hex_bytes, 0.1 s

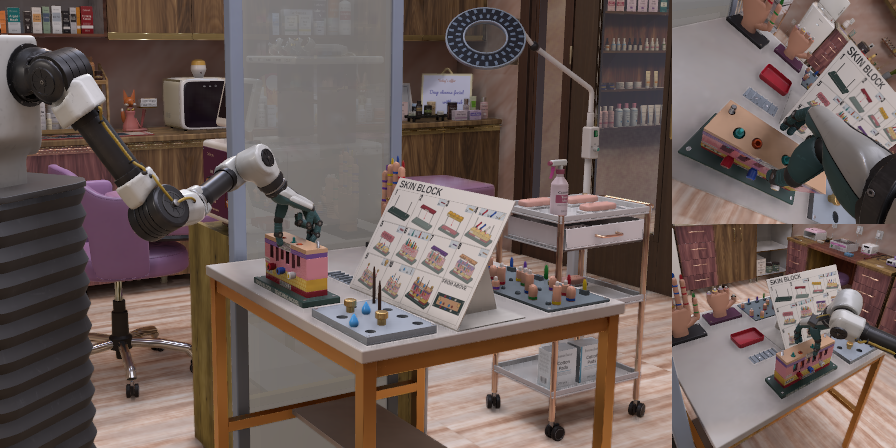R -96 455 2167, 1 100 1, 87 -2 49, 67, tips 15 5 124, 24 87 126, 6 87 126, -10 41 59, -22 41 53. Base. Camera 588, 0 19 98, 100 0 0

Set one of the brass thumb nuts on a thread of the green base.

7FF8047B18008008004D28008008008008008008008008008008008007F28087EF800800800
